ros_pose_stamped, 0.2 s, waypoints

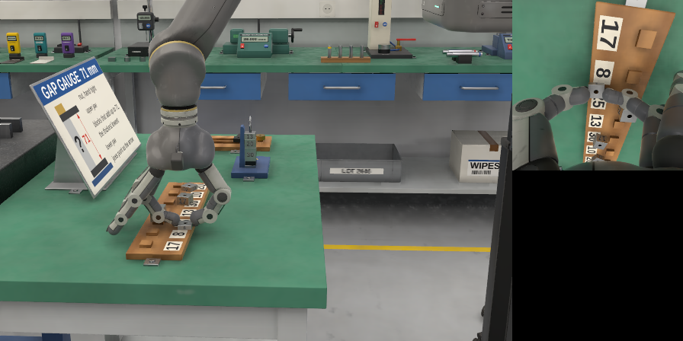R 617 299 872, 0 0 -100, 100 4 0, 16, tips 0 -23 158, 30 115 166, 0 17 160, -30 112 167. Base. Camera 441 1365 1298, 5 -95 -30, -100 -5 -1
pose: {position: {x: 0.6173, y: 0.2992, z: 0.8723}, orientation: {x: -0.692, y: -0.722, z: 0.000, w: 0.000}}
gripper: {position: 0.0165}
thumb: {thumb_x: 0.0000, thumb_y: -0.0229, thumb_z: 0.1580}
index: {index_x: 0.0303, index_y: 0.1146, index_z: 0.1656}
middle: {middle_x: 0.0000, middle_y: 0.0168, middle_z: 0.1600}
ring: {ring_x: -0.0303, ring_y: 0.1120, ring_z: 0.1667}
base: {forward: 0.0000, left: 0.0000, turn_left: 0.000}

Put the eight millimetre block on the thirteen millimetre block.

pose: {position: {x: 0.6082, y: 0.2788, z: 0.9023}, orientation: {x: -0.656, y: -0.755, z: 0.001, w: 0.001}}
gripper: {position: 0.0025}
thumb: {thumb_x: 0.0000, thumb_y: -0.0174, thumb_z: 0.1556}
index: {index_x: 0.0303, index_y: 0.1099, index_z: 0.1687}
middle: {middle_x: 0.0000, middle_y: 0.0074, middle_z: 0.1557}
ring: {ring_x: -0.0303, ring_y: 0.0998, ring_z: 0.1741}
base: {forward: 0.0009, left: 0.0000, turn_left: 0.000}
